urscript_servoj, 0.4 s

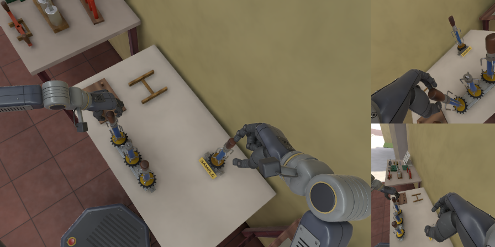R joints 58 79 -50 91 100 -91 12, 475 -211 1392, -21 37 -90, 87 49 0, 24, tips 15 20 124, 15 74 125, 7 43 74, -10 40 66, -22 39 60. L joints 76 60 -112 107 44 -44 18, 441 202 1058, 0 -1 -100, -89 45 0, 37, tips 15 -21 124, 24 -73 126, 6 -73 125, -10 -40 66, -21 -39 59. Torso joints 828. Base. Camera 232 -172 1946, 37 15 -92, 59 -80 10
servoj([1.0160, 1.3847, -0.8759, 1.5835, 1.7493, -1.5851, 0.2044]) # right
rq_move(193) # right
set_thumb([0.015, 0.020, 0.124]) # right
set_index([0.015, 0.074, 0.125]) # right
set_middle([0.007, 0.043, 0.074]) # right
set_ring([-0.010, 0.040, 0.066]) # right
set_little([-0.022, 0.039, 0.060]) # right
servoj([1.3257, 1.0465, -1.9538, 1.8613, 0.7637, -0.7760, 0.3206]) # left
rq_move(156) # left
set_thumb([0.015, -0.021, 0.124]) # left
set_index([0.024, -0.073, 0.126]) # left
set_middle([0.006, -0.073, 0.125]) # left
set_ring([-0.010, -0.040, 0.066]) # left
set_little([-0.021, -0.039, 0.059]) # left
set_torso([0.828])
set_base([0.000, 0.000, 0.0000])

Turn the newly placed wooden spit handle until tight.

servoj([1.0145, 1.3845, -0.8771, 1.5808, 1.7481, -1.5842, 0.2029]) # right
rq_move(192) # right
set_index([0.015, 0.073, 0.125]) # right
set_middle([0.006, 0.044, 0.073]) # right
set_little([-0.021, 0.039, 0.059]) # right
servoj([1.2855, 0.6134, -1.8350, 1.9312, 0.0581, -1.3558, 0.9974]) # left
set_base([0.000, 0.000, -0.0006])
